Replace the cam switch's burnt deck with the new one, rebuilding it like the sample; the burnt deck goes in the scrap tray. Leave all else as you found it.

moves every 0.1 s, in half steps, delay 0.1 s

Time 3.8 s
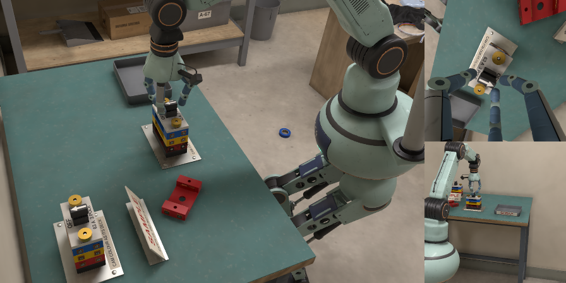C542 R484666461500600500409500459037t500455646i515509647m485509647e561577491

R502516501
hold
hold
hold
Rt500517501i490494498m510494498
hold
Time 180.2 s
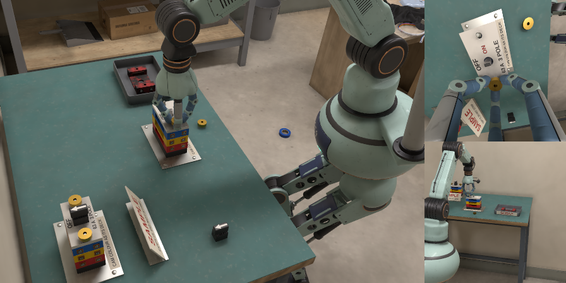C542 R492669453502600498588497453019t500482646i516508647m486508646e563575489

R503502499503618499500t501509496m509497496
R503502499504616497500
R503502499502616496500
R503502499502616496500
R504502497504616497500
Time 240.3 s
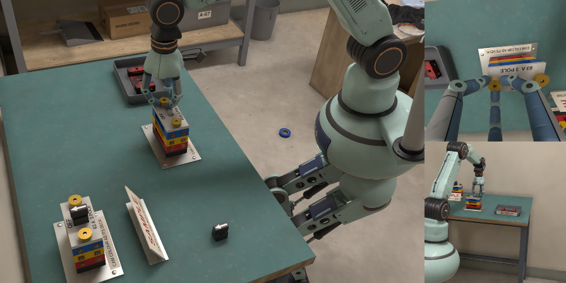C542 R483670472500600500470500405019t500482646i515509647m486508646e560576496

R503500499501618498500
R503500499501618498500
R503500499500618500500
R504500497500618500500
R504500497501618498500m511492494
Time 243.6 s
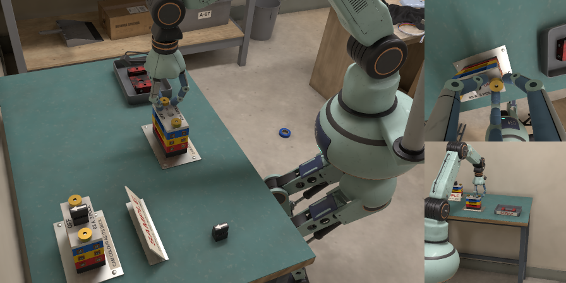C542 R483670472500600499530501595030t500477647i521511647m481512647e561576496

R500500500500382500500
R500500500498382499500
R500500500498380499500
R501502498497380501500
R501502498499382502500
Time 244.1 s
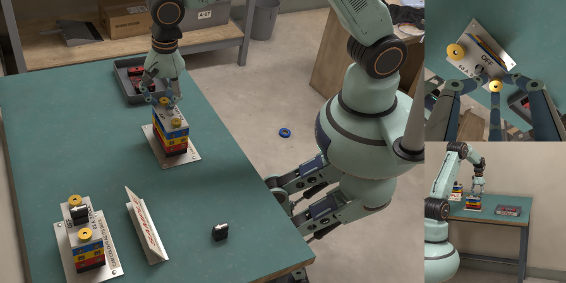C542 R483670472500600499429501570031t500477647i521512647m480512647e560576496

R500500500500382500500
R500500500500382500500
R500500500498382499500
R500500500498382499500
R500500500500382500500t500499500
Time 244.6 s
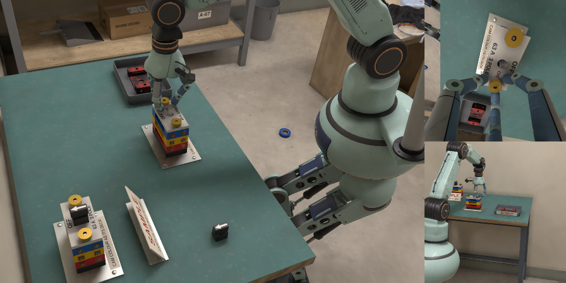C542 R484670472501600499405500469031t500477647i521512646m480512647e561576496

R500500500499380502500
R500500500498384499500
R502502501500384500500
R501502498500380500500
R501500498500382500500
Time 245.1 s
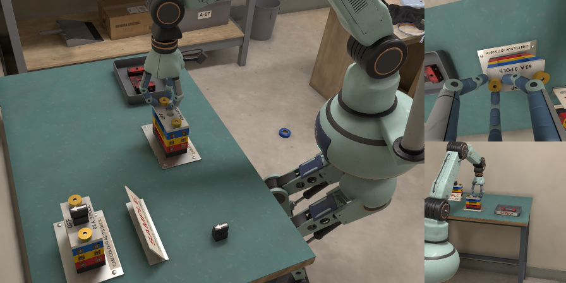C542 R484670472501600500495500400031t500476647i520511646m480512647e560576496

R500500500500382500500
R500500500499382502500
R500500500497382501500
R500500500498384499500
R499500502500382500500
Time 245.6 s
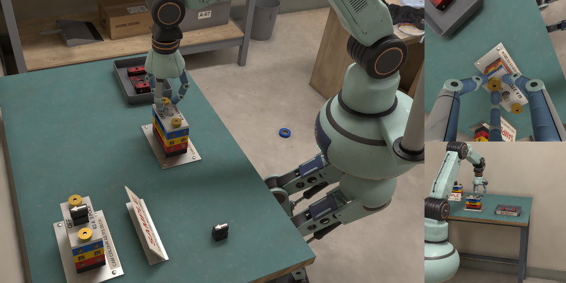C542 R484670472501600500587499450031t500476647i521511646m480512647e560576496

R500500500499388502500
R503502499500430500500
R503502499500474500500m499504501
Rm498504501
Rm497504501
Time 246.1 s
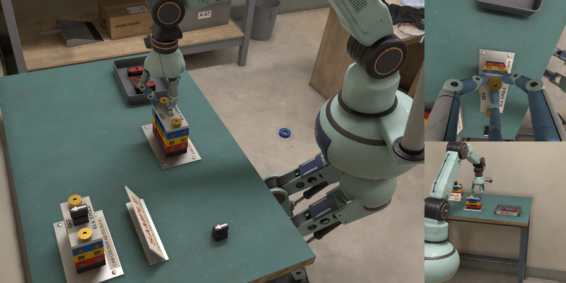C542 R483669472500600500600500502029t500476647i521511646m482510646e561576496

Rt500505500i496498500m502500501
Rm502499501
Rt500505500i496498500m503499501
Rt500501500i496498500m504498500
Ri499500500m504497500
Rm504497500
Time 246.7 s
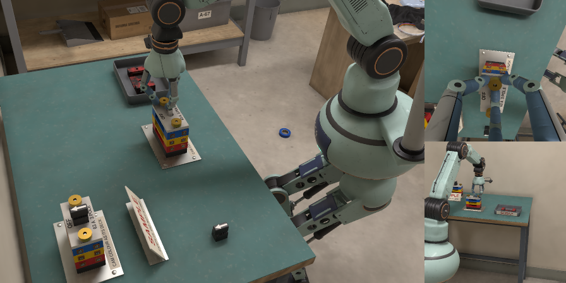C542 R484669472500600500600500501022t500480647i517510647m485509647e561576496

Rt500504498i496498498m503498498
Rt500508497i491495496m506496496
R499502502500508500500t500508497i490494496m507496496
R500500500500550500500i492495496
R500500500500594500500
R500500500501614498500i492495496m507495496
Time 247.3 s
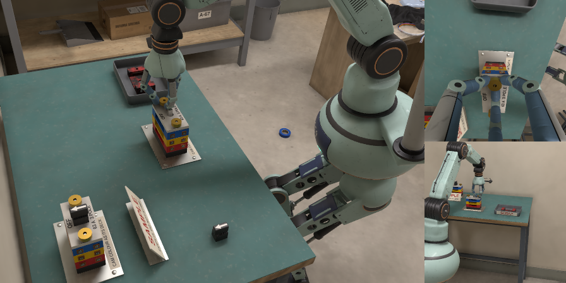C542 R484670472500600500599500486019t500481646i516509646m487509646e561576496

R500500500501618498500t500508497i491495496m508494496
R500500500503618499500t500509496i490495495m509493494
R502500501503618499500i489494495
R502500501500618500500m509492494
R502500501500620500500i490495495
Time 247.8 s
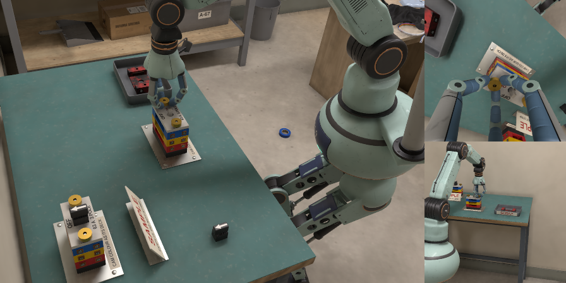C542 R483670472501600500535500406019t500481646i515508646m487509646e560576495

R502500501501618498500
R502500501501618498500
R502500501501618498500
R503500499501618498500
R503500499500618500500
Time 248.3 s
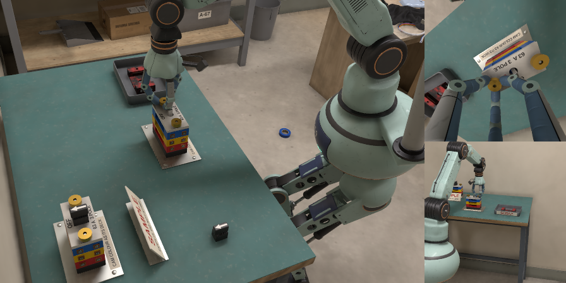C542 R483670472501600499432500427019t500482646i515509646m486509646e560576496

R504500500502618501500
R504500500501618498500
R504500497501620498500
R503500499500618500500
R504500497500618500500
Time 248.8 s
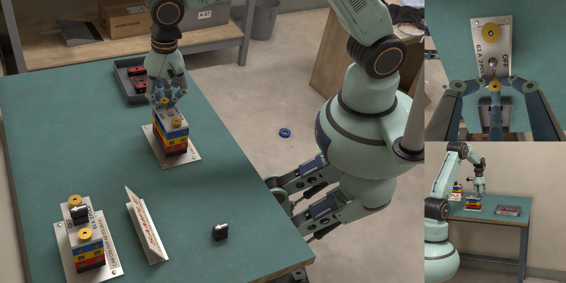C542 R483670472500600499404501527019t500482646i515509646m486510646e560576496

R504500497501618498500
R502502496501618498500t500507497i490494495m509488494
R502502496500620500500
R502502496500618500500
R502502496501618498500
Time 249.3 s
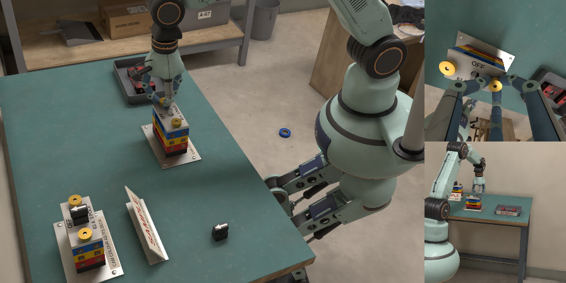C542 R483670472500600499480501598019t500482646i516508646m487511646e561576496

R502502496501618498500i489496495m507487494
R500502496502620501500
R499502497502610501500
R499502497500570500500
hold
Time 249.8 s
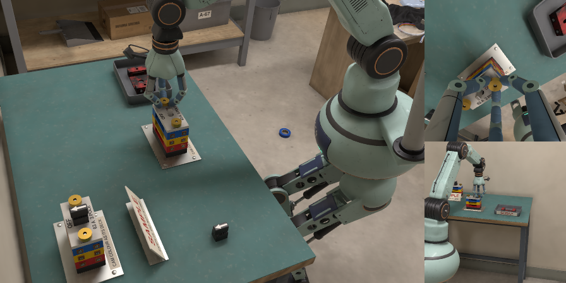C542 R484670472500600500577500564019t500482646i515509646m487510646e561576496

R499502497500504500500
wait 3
Rt500506498i492497497m507492496
Rt500502499i497499499m502497499
Rt500499500i501500500m499500500
Rt500497500i503501500m497501500
Rt500496500i503502500m496501500
hold
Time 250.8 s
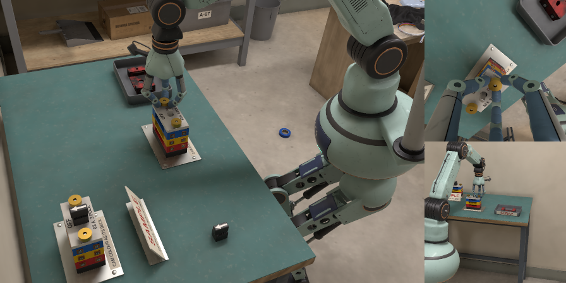C542 R483670472500600500584500555022t500481646i517510647m486511646e561576496

Rm497501500
Rt500497500
R500500500500492500500
R500500500500450500500t500498501
R500500500500406500500
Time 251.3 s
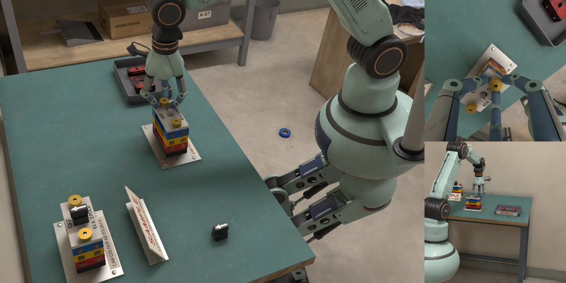C542 R483670472500600500574500567029t500477646i519512647m483512646e561576496

R500500500500386500500t500501500m499501500
R500502500500384500500
R500502500498382499500
R500500500498380499500
R500500500499380502500
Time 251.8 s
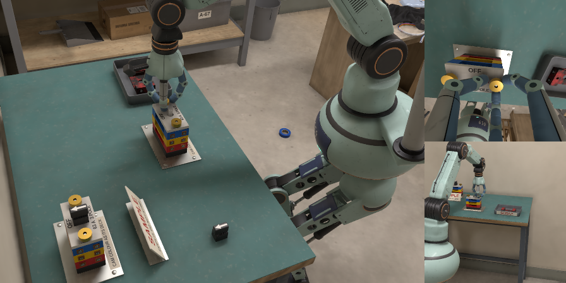C542 R483670472500600499487501599029t500478646i519513647m482512646e560576496

R500500500499382502500
R501500498498380499500i501496499
R500500496498380499500i502493499
R501500494498380499500i504489499
R503500493498378499500i507488500
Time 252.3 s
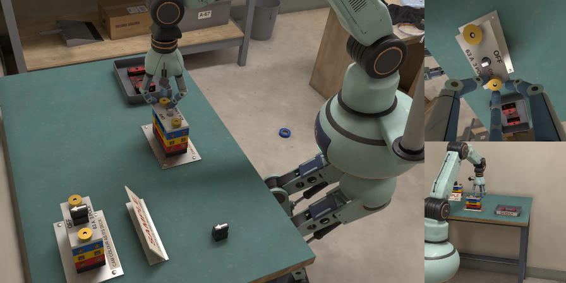C542 R483670472501600499403501523028t500478646i517514645m482512646e560576496

R501500498499380502500i504494500
R499500502499380502500i502499501m499500501
R500500500500382500500i501502501
R500500500498382499500t500499501
R501502498498380499500
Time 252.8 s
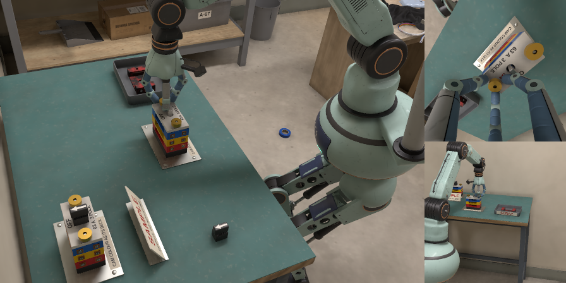C542 R483670472500600500428500431030t500478646i518512646m479511647e561576496

R504504497500380500500i503499501m503502499
R503502495500380500500i503500501m504503499
R501502494500378500500i501500501m507507500
R502502492498380499500m509512500
R504502497498388499500m504507500
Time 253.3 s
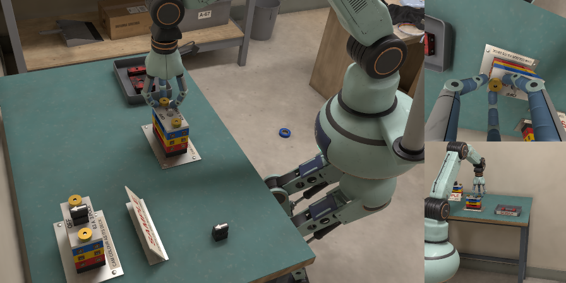C542 R483670472500600500530500405030t500477647i520512646m480509646e560576496

R501502503500430500500i501500500m503506500
R499502502500476500500m500502500
Rm498499501
hold
Ri502500501m497498501
Rt500505500i497498501m501496501
